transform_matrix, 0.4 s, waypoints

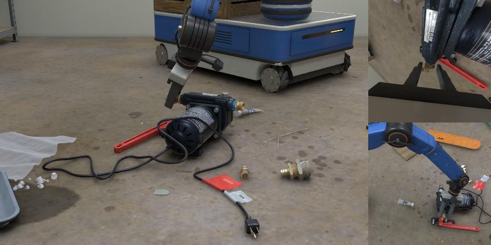R 437 -813 109, -59 14 -80, 38 -82 -43, 48. Camera 1508 -1666 511, -72 61 -33, 65 76 -1
matrix: 0.715 0.383 -0.585 0.437 0.556 -0.818 0.144 -0.813 -0.424 -0.429 -0.798 0.109; gripper: 0.048

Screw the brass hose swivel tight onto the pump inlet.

matrix: 0.896 0.385 -0.219 0.437 0.442 -0.817 0.371 -0.815 -0.036 -0.429 -0.903 0.113; gripper: 0.049
